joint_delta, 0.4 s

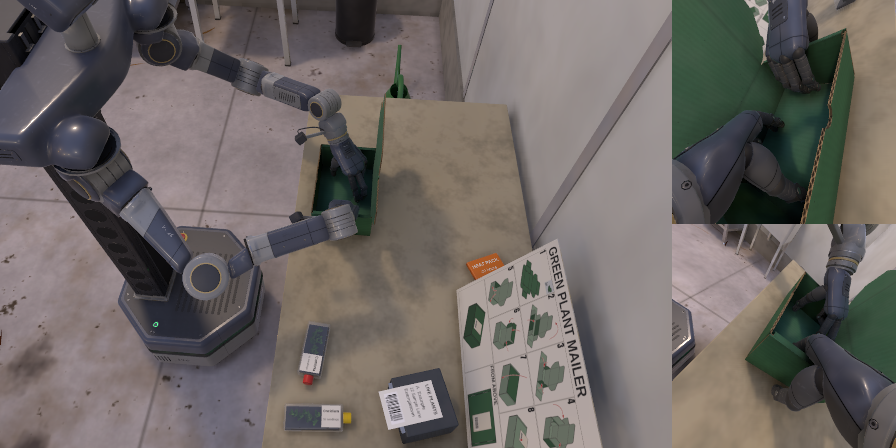R joints 28 61 -69 60 89 -76 -68, 552 -93 17, 0 1 -100, 1 100 1, 26, tips 15 27 124, 21 70 125, 4 67 125, -12 68 122, -27 69 109. L joints 29 49 -63 78 52 -64 -15, 568 61 15, 1 -2 -100, -68 73 -2, 96, tips 16 9 123, 23 -105 124, 6 -107 125, -10 -40 66, -21 -39 59. Torso joints 532. Base. Camera 592 -809 1119, -3 55 -83, 100 8 1

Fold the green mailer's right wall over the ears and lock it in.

R499507504503502494507507t500495500i500501500m500505499r500504500l500504500 L495499497486500499499500t499498500m500501502r500500500l500500500 B500500500
